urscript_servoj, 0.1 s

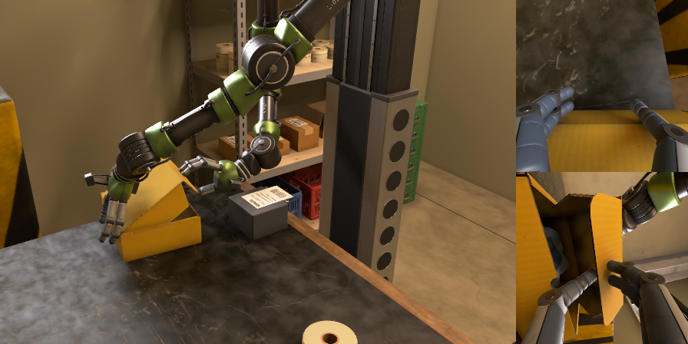R joints -54 -17 77 -75 -53 108, 432 -91 981, 97 -14 20, -19 3 98, 13, tips 0 -15 146, 12 15 147, -12 15 147. L joints -24 38 25 50 -45 60, 656 -85 913, 40 -6 -91, -23 -97 -4, 80, tips 0 49 146, 12 -48 147, -12 -48 147. Torso joints 840. Base. Camera 990 1053 1612, -51 -74 -44, -82 57 0
servoj([-0.9361, -0.2979, 1.3390, -1.3130, -0.9267, 1.8859]) # right
rq_move(228) # right
set_thumb([0.000, -0.015, 0.146]) # right
set_index([0.012, 0.015, 0.147]) # right
set_middle([-0.012, 0.015, 0.147]) # right
servoj([-0.4200, 0.6644, 0.4334, 0.8769, -0.7917, 1.0520]) # left
rq_move(94) # left
set_thumb([0.000, 0.049, 0.146]) # left
set_index([0.012, -0.048, 0.147]) # left
set_middle([-0.012, -0.048, 0.147]) # left
set_torso([0.840])
set_base([0.000, 0.000, 0.0000])

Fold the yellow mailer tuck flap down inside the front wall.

servoj([-0.9102, -0.3162, 1.4067, -1.1626, -0.8976, 1.7432]) # right
rq_move(203) # right
set_thumb([0.000, -0.022, 0.146]) # right
set_index([0.012, 0.023, 0.146]) # right
set_middle([-0.012, 0.024, 0.147]) # right
servoj([-0.4205, 0.6607, 0.4370, 0.8749, -0.7938, 1.0506]) # left
rq_move(93) # left
set_thumb([0.000, 0.049, 0.145]) # left
set_middle([-0.012, -0.047, 0.147]) # left
